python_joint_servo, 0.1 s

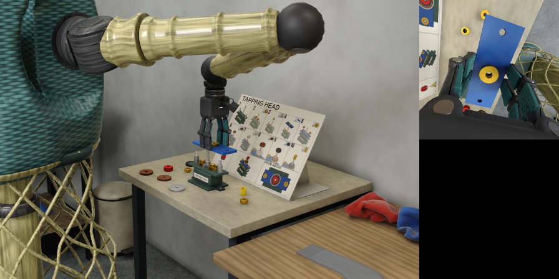R joints 110 66 51 140 -101 -71 -8, 468 -263 189, 0 0 -100, -99 15 0, 56. Torso joints 828. Base. Camera -812 -1477 708, 69 67 -28, 70 -72 1
arm.servo_j([1.915, 1.145, 0.896, 2.441, -1.760, -1.233, -0.141])
arm.gripper.move(0.056)
torso.move(0.828)
base.move(0.000, 0.000, 0.000)

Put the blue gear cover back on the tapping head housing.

arm.servo_j([1.909, 1.028, 0.957, 2.391, -1.689, -1.225, -0.091])
arm.gripper.move(0.046)
